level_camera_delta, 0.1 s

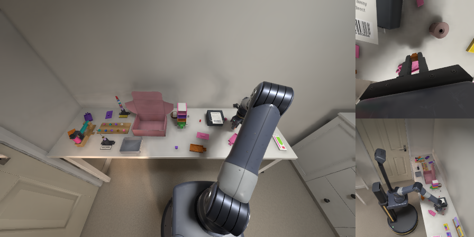R 411 687 521, 0 100 0, 87 0 49, 19. Base. Head 0 49. Camera 752, 0 75 66, 100 0 0

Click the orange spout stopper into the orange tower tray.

R467483465500484500481 B500500500 E501500
